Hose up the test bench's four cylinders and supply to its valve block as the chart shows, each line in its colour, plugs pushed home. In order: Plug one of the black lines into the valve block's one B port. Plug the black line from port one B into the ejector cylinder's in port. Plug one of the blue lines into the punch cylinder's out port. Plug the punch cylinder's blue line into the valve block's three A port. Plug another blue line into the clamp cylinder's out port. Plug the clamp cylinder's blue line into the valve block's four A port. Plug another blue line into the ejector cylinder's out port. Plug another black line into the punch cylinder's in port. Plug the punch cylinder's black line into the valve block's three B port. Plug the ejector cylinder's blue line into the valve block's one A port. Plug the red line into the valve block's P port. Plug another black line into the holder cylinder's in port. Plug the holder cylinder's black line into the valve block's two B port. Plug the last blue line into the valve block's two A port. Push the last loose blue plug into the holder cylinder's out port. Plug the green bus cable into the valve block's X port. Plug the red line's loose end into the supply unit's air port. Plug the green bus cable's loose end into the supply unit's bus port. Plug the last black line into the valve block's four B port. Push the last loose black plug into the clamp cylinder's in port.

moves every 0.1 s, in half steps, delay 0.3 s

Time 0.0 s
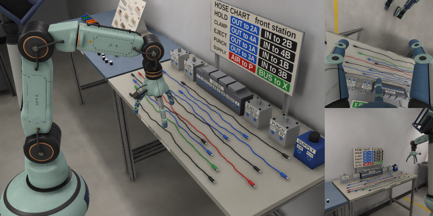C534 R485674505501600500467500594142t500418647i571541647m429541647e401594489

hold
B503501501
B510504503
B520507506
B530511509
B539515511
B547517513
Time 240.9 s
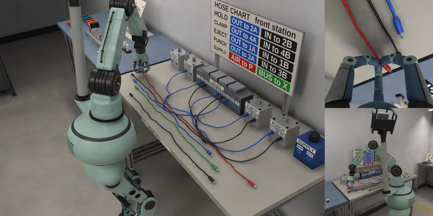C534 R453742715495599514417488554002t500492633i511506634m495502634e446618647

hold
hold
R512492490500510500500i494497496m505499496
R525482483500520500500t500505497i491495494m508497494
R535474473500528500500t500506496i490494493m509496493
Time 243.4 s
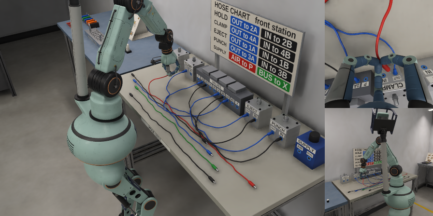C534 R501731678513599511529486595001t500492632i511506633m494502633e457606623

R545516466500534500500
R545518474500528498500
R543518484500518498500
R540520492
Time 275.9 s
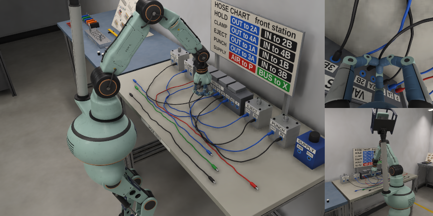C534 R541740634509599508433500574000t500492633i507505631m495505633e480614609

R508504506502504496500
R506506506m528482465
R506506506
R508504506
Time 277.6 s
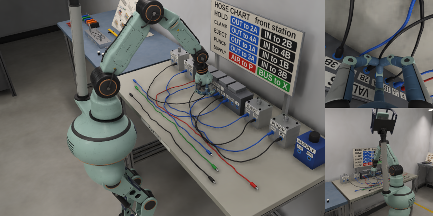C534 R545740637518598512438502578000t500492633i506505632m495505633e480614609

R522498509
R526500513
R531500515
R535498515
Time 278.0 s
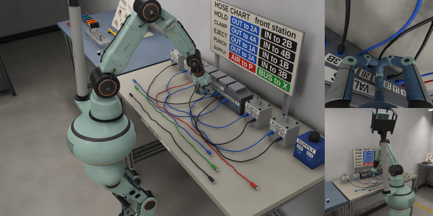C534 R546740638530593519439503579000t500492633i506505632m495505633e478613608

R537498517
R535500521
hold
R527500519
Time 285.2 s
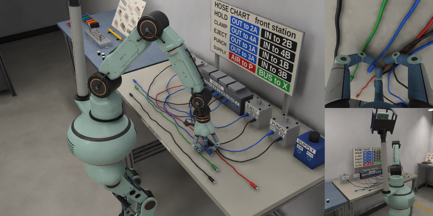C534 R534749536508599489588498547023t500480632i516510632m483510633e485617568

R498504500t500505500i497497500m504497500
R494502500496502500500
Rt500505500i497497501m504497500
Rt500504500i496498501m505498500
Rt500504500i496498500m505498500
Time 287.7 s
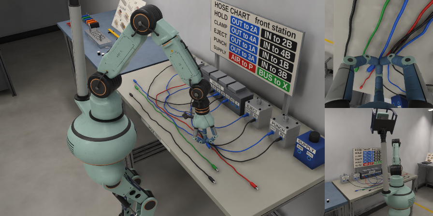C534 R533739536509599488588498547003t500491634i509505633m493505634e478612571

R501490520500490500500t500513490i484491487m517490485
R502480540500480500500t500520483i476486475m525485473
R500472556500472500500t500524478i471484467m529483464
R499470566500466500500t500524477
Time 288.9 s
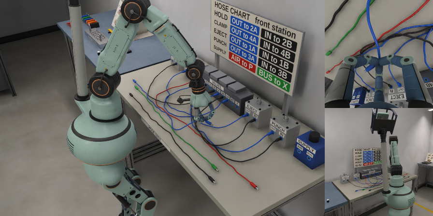C534 R534728564514599492555499583000t500492634i507504633m494504634e468603584

R499498572500464500500
R499502574500464500500
R499506576502462500500
R497508574502462500500
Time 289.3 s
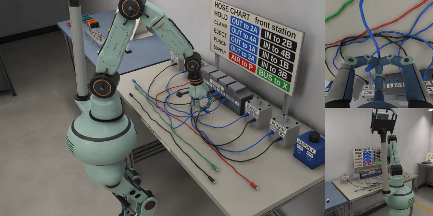C534 R533726580516599496530499595000t500492634i507504633m494504634e464602590

R497512574502464498500
R497514578502462498500
R497514578500462500500
R497516578500464500500
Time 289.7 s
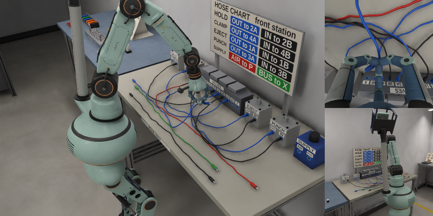C534 R533727597516599500502500600000t500492634i507504633m494504634e464602594

R497516576502464500500
R497516576502464500500
R499516576502464498500
R501516574502464498500
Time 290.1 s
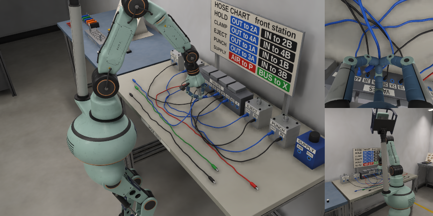C534 R532730612516599504477500597000t500492634i507505633m493504634e466604600

R506516562502472500500
R512518551502480500500
R518522543
R521520535
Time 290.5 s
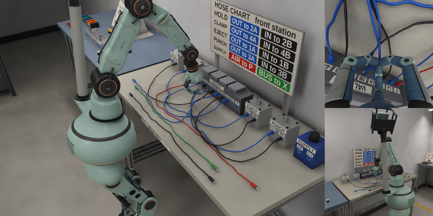C534 R532734632515598509448500585000t500492634i507505633m493504634e470607606

R513512521
R504504506
hold
hold
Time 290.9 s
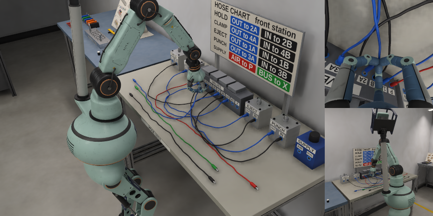C534 R535739641514598511440500580000t500492634i507505633m493504634e475611611

hold
R502500500500498500500
R504500500498492504500
R506500500496486508500
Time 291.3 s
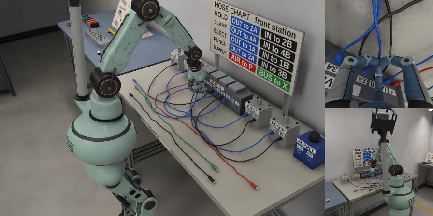C534 R536739642514598511441499580000t500492634i507505633m493504634e475612611

R510500502496482510500
R510500502496482510500
R508502504
R506504506
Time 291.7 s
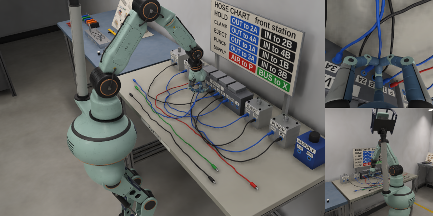C534 R536739642511599510436499577000t500492634i507505633m493504634e477613611

R506506506498500500500
R508504506
R510502506
R510498504i472483466
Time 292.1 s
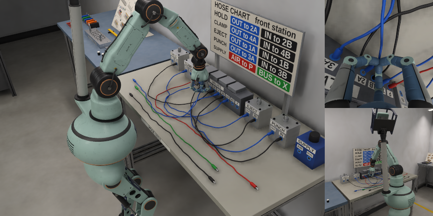C534 R538740643506599509430498572000t500492634i507505633m493503634e479615612

R512498504
R512498506
R498500500
hold
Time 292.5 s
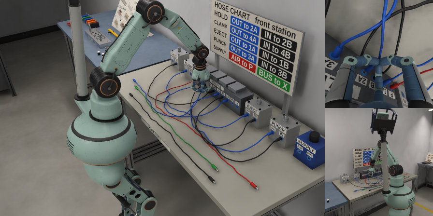C534 R539740644505600508430498571000t500492634i507505633m493504634e480616613

Rm530483463
hold
hold
hold
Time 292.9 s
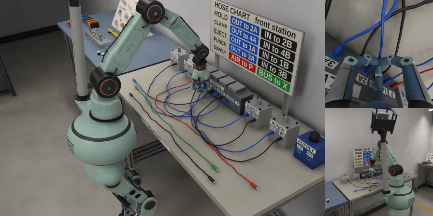C534 R539740644506600508430498571000t500492634i507505633m493504634e480616613

hold
R502498500509498486500
R506496502517498473500
R506496502519500467500
R510500504515500469500
R514500505509500478500
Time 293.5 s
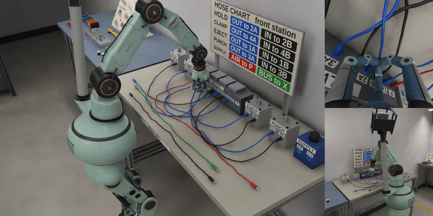C534 R540740645512598513429500571000t500492634i507505633m493504634e479615613

R518498505
R522498509
R524500513
R526500513
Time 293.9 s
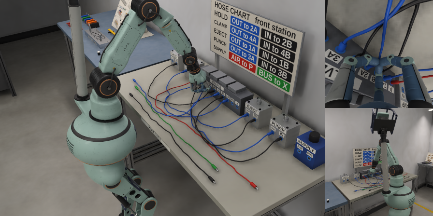C534 R541740645529593522430506571000t500492634i507505633m493504634e476612611

R524500511
hold
hold
R512498504
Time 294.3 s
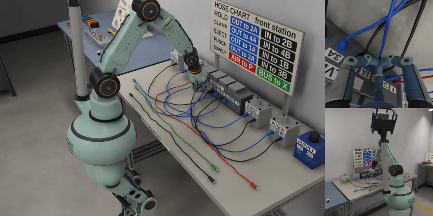C534 R542740646529593522430506571000t500493634i507506633m494504634e476613611

R502498498
R496500496
R492500496
R494498496
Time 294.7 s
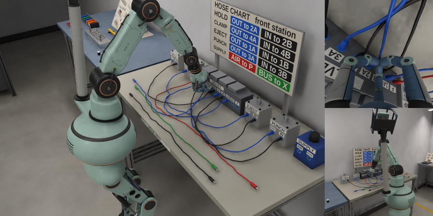C534 R542740646530593522430506571000t500493634i507506633m493504634e476612611

Rt500523478i473483468m529483465
Rt500520482i476485475m526485472
Rt500521480i475484471m527484468
Rt500522479i474484470m528484467
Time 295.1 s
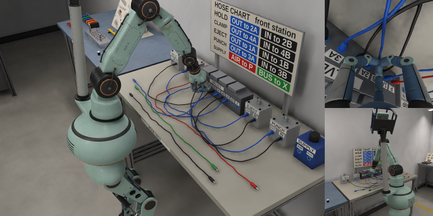C534 R541740645530593522430506571000t500492634i507505633m493504635e475611610

Rt500515485i481488479m521488477
R496498498t500500494i497497493m504497491
R494498498t500489498i509504498m491505497
R492494498t500488499i511506500m489506498
R484472495i511507502
R474452499t500496501i505503502m495503502
R447454518500496504500t500500501m499501501
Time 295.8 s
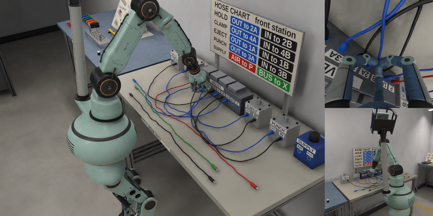C534 R541739645530593522430506571002t500489631i507504630m493504630e475611610

R422470539498494508500t500501500
R414484551496494510500
R412494557498494510500
R412498559498492510500
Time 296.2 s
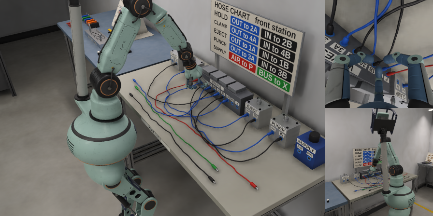C534 R534731646529593522429505570024t500479633i517510633m483510633e467605608

R410500558498492510500
R410500560498494510500
R408500560498494512500
R410498558498492512500
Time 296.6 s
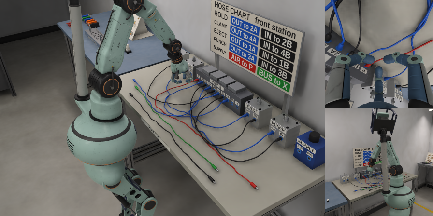C534 R514729657522595521425503567024t500480633i517510633m483510633e458602610

R410498558498492510500
R410500560498492510500
R410500560498492510500
R410500560498492510500
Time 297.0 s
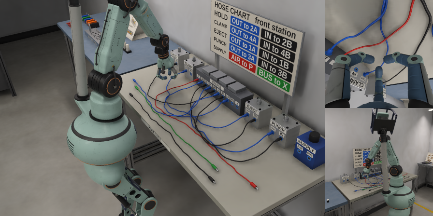C534 R493729670514597519422499563024t500480633i517510633m483510633e452601614

R408500560498494512500
R408500560498494512500
R412500561498494510500
R410500560498492510500
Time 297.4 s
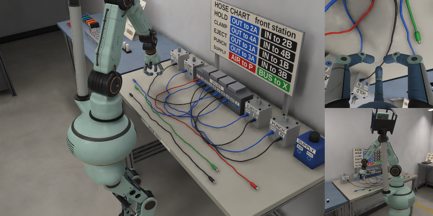C534 R473729683507598517419496559024t500480633i517510633m483510633e447602620

R414500557498492510500
R428500547498494510500
R447500536498496508500
R471500519
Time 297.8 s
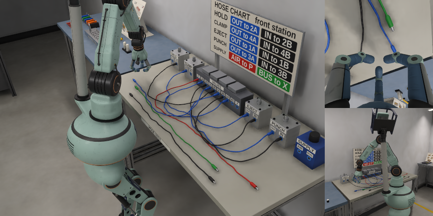C534 R453729696500599515417492555024t500480633i517510633m483510633e442604628

hold
R500500502
hold
R502504498
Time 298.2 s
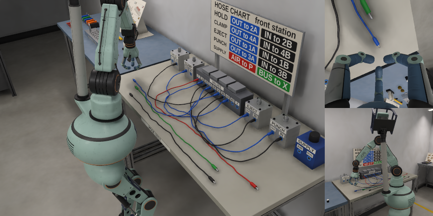C534 R441729703495599513416489553024t500480633i517510633m483510633e439606633

R508520488
R515540477
R521556469502502500500
R523564465
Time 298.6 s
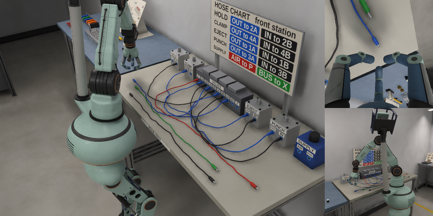C534 R441729703495599513416489553024t500480633i517510633m483510633e439606633

R517556473
R509544484
R504536492
R500532498
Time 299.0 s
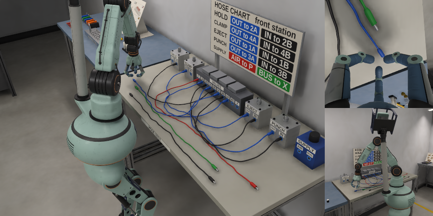C534 R445741697495599514416488553024t500480633i517510633m483510633e443609637

R500518500
R500506500
hold
hold
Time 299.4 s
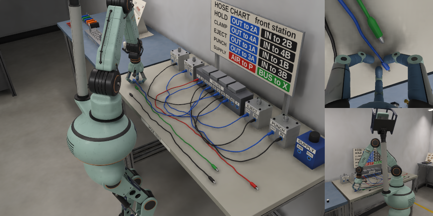C534 R446749695495599514416488553024t500480633i517510633m483510633e445613642

R498502498498502500500t500504501i495497500m505497500
R496502498
R496502498t500504501i495497500m505497500
Rt500504500i495497499m505497499
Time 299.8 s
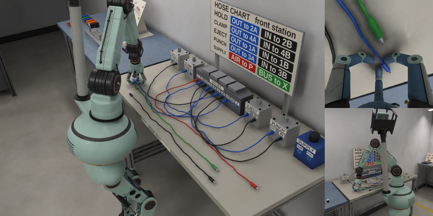C534 R446750695495599514416488553023t500481632i517510633m483510633e445613642

R496502500i495497499m505497499
R496502500t500504501i495497500m505498500
Rt500504500i495497499m505498500
Rt500504500i499499499m505498500
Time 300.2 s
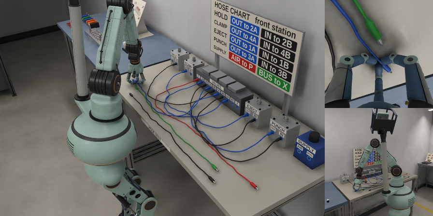C534 R446750694495599513417489554010t500487632i512507633m489506633e445613642

Rt500500499m506498499
Rm506498499
Rt500499500m506498499
R500498500i499499499m506498499
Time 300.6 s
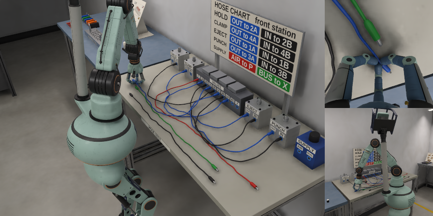C534 R445750694495599513417489554005t500489633i510507634m492503634e444613642

R502480500t500502499i496498498m504499497
R504460500t500504498i493497496m505498496
R504452502t500503498i494498496m504499496
R504456502m504499497
